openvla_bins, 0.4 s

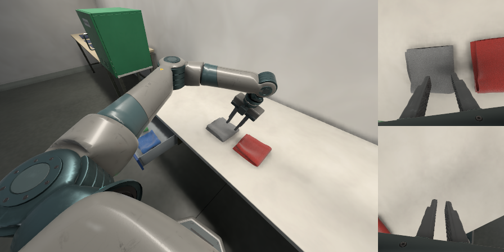R 592 175 335, 0 69 72, 6 72 -69, 18. L 231 -8 667, -16 54 83, 65 69 -32, 45. Base. Head 32 46. Camera 1366, 0 -69 -72

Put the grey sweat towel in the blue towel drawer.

128 128 128 128 128 128 35 131 143 142 128 135 136 89 128 128 128 128 128
